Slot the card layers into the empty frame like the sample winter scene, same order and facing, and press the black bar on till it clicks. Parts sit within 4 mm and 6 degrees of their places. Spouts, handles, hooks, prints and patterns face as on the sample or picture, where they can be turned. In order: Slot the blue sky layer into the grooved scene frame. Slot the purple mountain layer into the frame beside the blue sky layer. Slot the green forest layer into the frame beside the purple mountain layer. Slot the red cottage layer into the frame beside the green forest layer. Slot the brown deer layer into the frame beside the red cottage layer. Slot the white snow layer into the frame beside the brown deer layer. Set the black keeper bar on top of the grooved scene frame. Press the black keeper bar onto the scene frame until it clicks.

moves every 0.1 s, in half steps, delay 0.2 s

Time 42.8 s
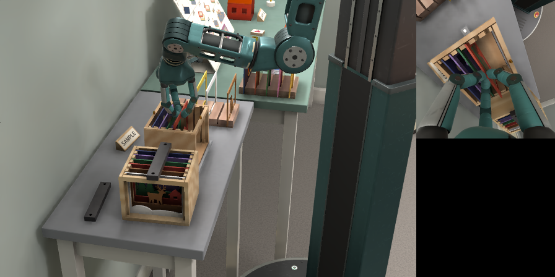C531 R484685597506600499530498405000t500493651i509505653m494503651e551635579

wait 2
Rm517490488
R500502500t500506496i487493491m510494493
Rt500493499i501500497m496502498
Rt500485501i511506500m486508501
Rt500483502i512507501m484509502
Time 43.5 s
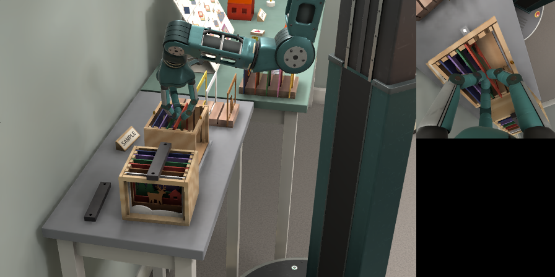C531 R484686597506600500530498405000t500493651i509505653m494504651e551635579

R500498500i511507501m486508502
R500486500t500491501i505503500
R499472502502502501500t500494501i501501500
R503446509502506501500m498501501
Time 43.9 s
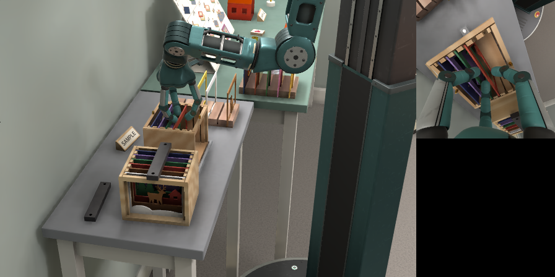C531 R484686597506600500530498405028t500478652i520512653m481511652e552635579

R513432523502512501500t500501500m501500500
R534450557503528502500t500503500m502499500
R554480588506546502500
R566500606508556503500t500502500
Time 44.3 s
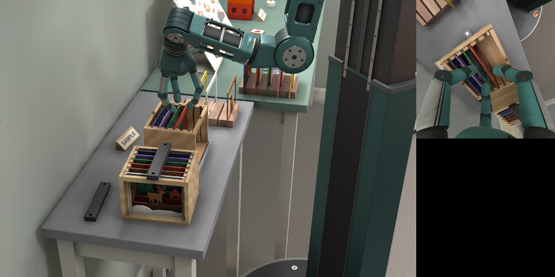C531 R485677599505600500526499403036t500472653i521512652m477513653e551635579

R566504609508558503500
R564506607508556503500
R563506606509556504500
R563506606509556504500
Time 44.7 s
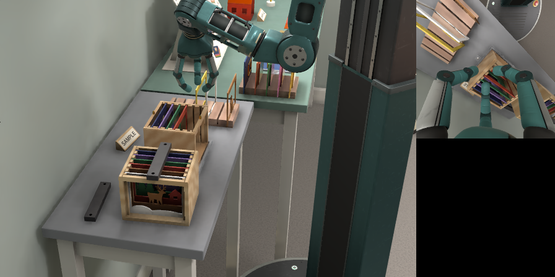C531 R497675619503600503490503401032t500476653i521512652m479512652e554635581

R563506606509556504500
R558506599508552503500
R552508587508546503500
R534516560506532502500
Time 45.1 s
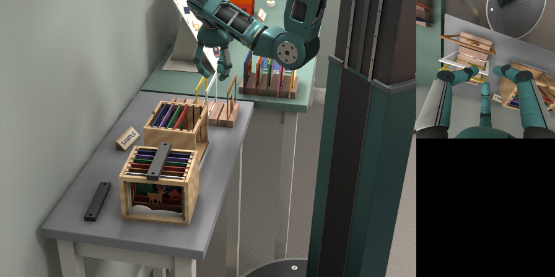C531 R510676641502600507453507412032t500476653i521512652m479512652e553635584

R517520531504516501500
R506520512503506499500
R502516501
R500510500
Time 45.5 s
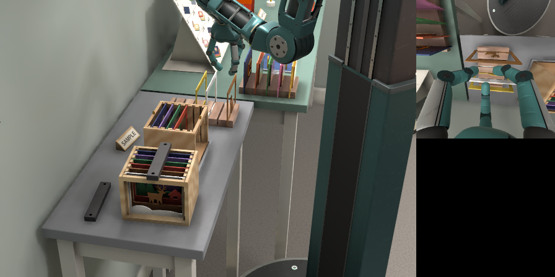C531 R517679654502600510433508426032t500476653i521512652m479512652e551634589

hold
hold
hold
R505506496t500503500i498499500m502499500
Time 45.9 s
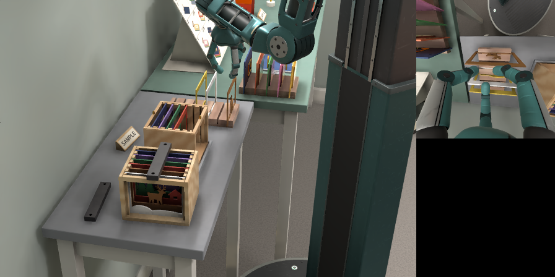C531 R518681654502599510432509427032t500476653i521512652m479512652e551634589

R511514495t500505500i496497500m504498500
R519526494t500505500
R522534493498500499500t500505500i495497500m504498500
R515534496t500505500i495497500m504498500
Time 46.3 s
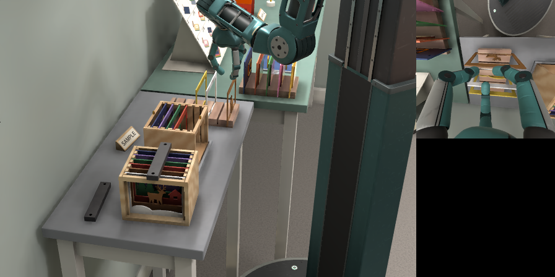C531 R519682654502599510433509427028t500478653i520511653m480511652e552634588

R506524499t500505500m504498500
R500514500t500505500i495497500m504498500
Rt500505500i495497500m504498500
Rt500505500i495497500m504498500
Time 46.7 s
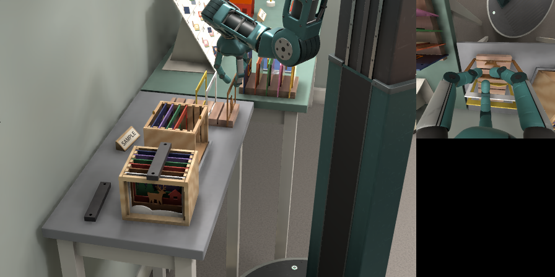C531 R522688653503600509433509427016t500485653i514508653m485509652e554635587

Rt500505500i495497500m504498500
Rt500505500i495497500m504497500
Rt500501500i495497500m501500500
Rt500505497i493496496m507496496
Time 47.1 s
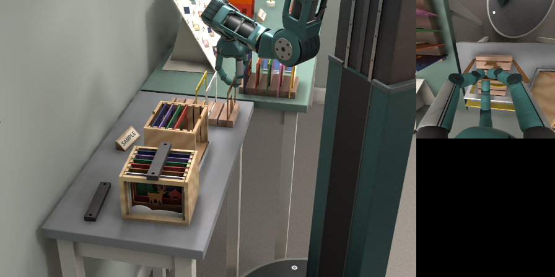C531 R522689653503600510433509427006t500490653i509505653m489507653e554635587

Rt500511493i487492490m515492490
Rt500515490i482489485m520489486
R501496498m519489487
R501482498t500513492i483490487
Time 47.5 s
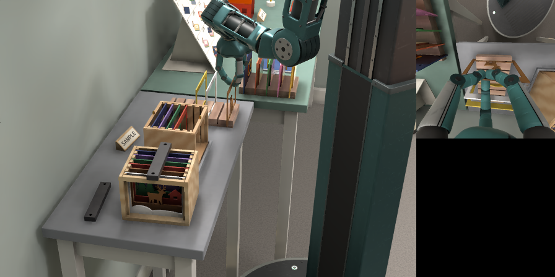C531 R522689653503600510433509427001t500492652i506504653m490506652e554635587

R500460500i483490488
R499424502
R499392502
R496374499503504507500
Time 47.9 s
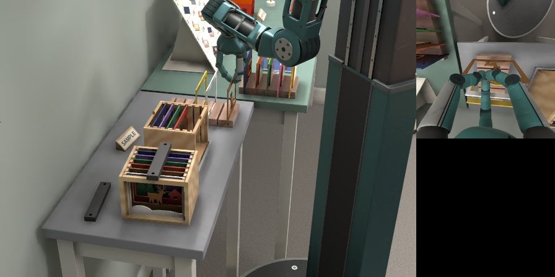C531 R522685653503599510433509427000t500493651i506503652m490505652e554635587

R488376496503512517500
R472420491507530539500
R454470485509546557500
R446504480507558568500
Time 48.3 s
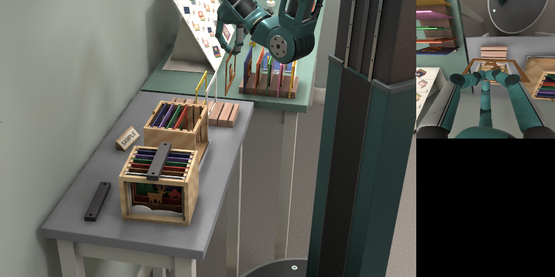C531 R520662653497599512430506429000t500493651i506503652m490505652e550634590

R444510476504562568500
R446512470498564567500
R447510468492566565500
R449506465484568562500
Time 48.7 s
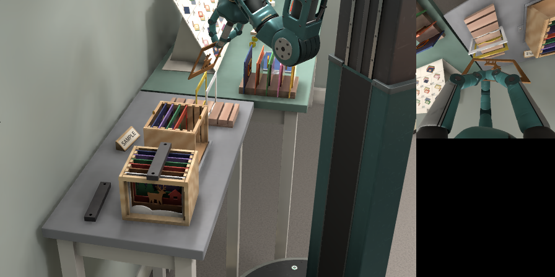C531 R509658649462589525413474459000t500493651i506503652m490505652e555635586

R450504460477570557500
R453500455471572553500
R457498453466572549500
R462494449461572543500
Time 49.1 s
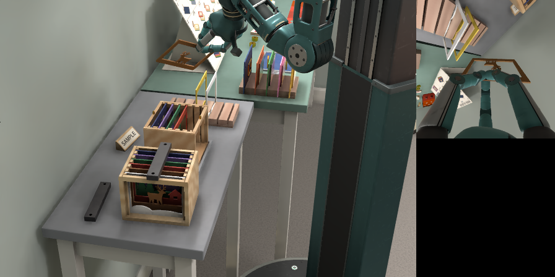C531 R498659642443571541423436504000t500493651i506503652m491505652e561635579

R464490446456572540500
R469486442450572534500
R473486440446570529500
R477484438444570522500
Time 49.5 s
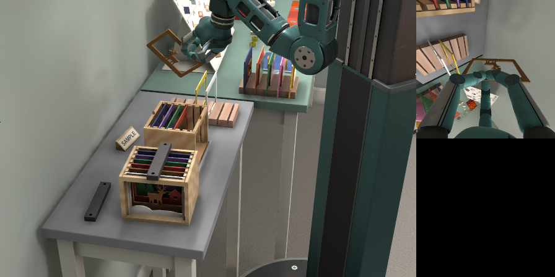C531 R490658632446566552461425554000t500493651i506503652m491505652e563635577

R482482434441570515500
R489482432438568506500
R493486429435566499500
R497492430432564490500
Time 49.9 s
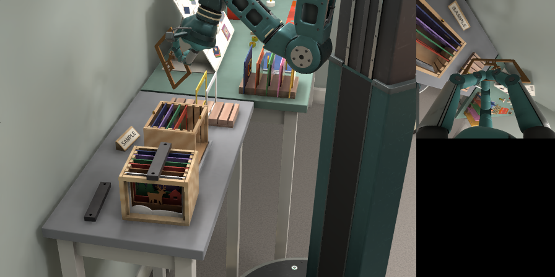C531 R485655619461578548508451587000t500493651i506503652m491505652e560635579

R503500429433558481500
R508504435436552473500
R511508442441546469500
R510512458455532474500
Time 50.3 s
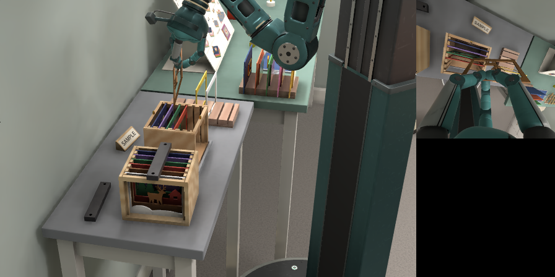C531 R485654603482596520547490588000t500493651i506503652m491505652e552635583

R507516473472518481500
R504516488487508491500
R501512496
R502508501
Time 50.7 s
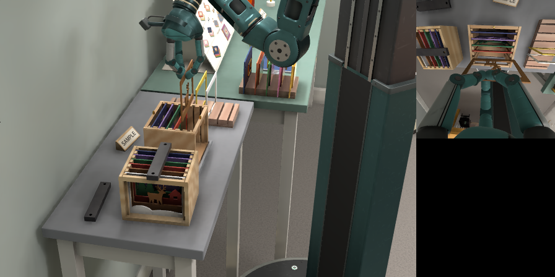C531 R488657593502600490566506575000t500493651i506503652m491505652e548634585

hold
hold
hold
R500500500501502503500
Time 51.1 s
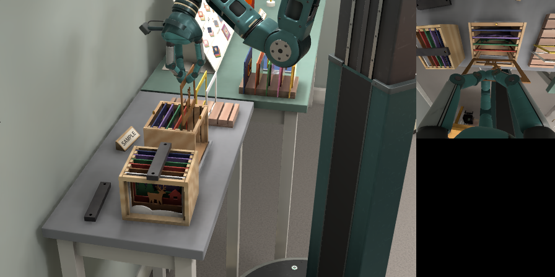C531 R488658593503599488567507574000t500493651i506503652m491505652e549634585

R500502500502502504500
R499504502504500505500
R499506502504500505500
R500510500
R500516500
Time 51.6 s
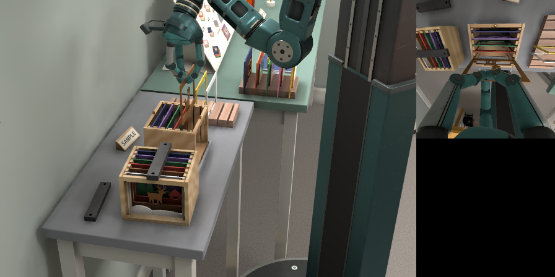C531 R488659593501599490568507573000t500493651i506503652m491505652e550634585

R500530500
R502542501
R502562501
R500578500
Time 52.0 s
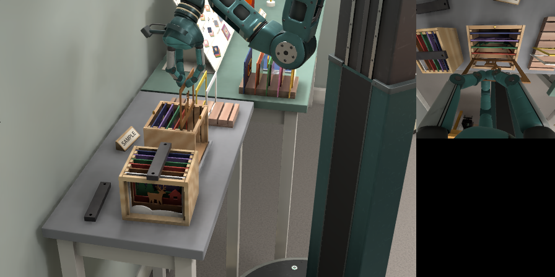C531 R488662593499600490568508573000t500493651i506503652m491505652e552635583

R500586500
R500578500
R500560500
R500538500
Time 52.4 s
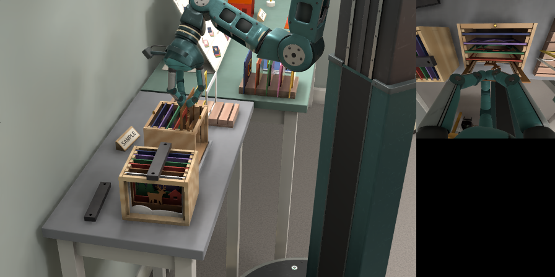C531 R488677593500600490568507573000t500493651i506503652m491505652e556635581

R500518500
hold
hold
hold
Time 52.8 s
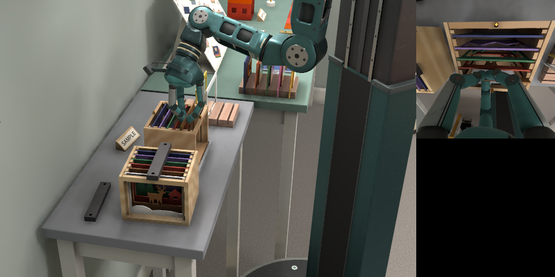C531 R488686593499600490568507573000t500493651i506503652m490505652e558635580

hold
R499500502t500513493m517490489
R499502502t500506496i491495493m511494493
Rt500493499i504503498m498501498
Rt500486501i514508501m490506501
Rt500483502i516509502m488507502
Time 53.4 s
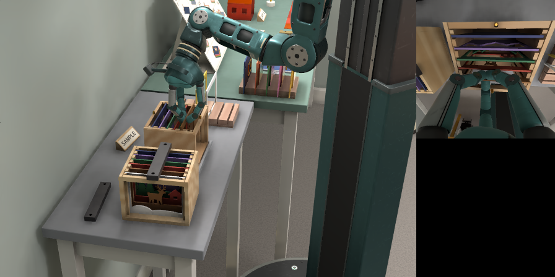C531 R488687593499600490568508573000t500493651i506503652m490506652e558635580

R500498500t500487502i514508502m489506502
R498486499t500489501i512507502m495503500
R497472501502498501500t500491501i511506502
R497446505505492503500t500497501i509505502m498501501
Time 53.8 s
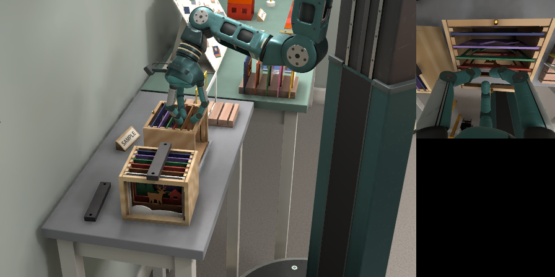C531 R488686593499600490568507573023t500480651i516509651m482511652e558635580

R500432510511484505500t500502501i501501501
R505452521523464509500t500504500i497498500m501500500
R510484531535446512500i495497500
R511504537543436515500
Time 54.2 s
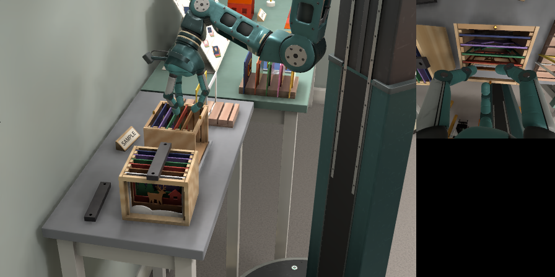C531 R487677594497600494563506577039t500473653i526515653m478513653e557635581

R512510540543434515500
R510510541544432513500
R509508543543432512500
R509506543541432511500
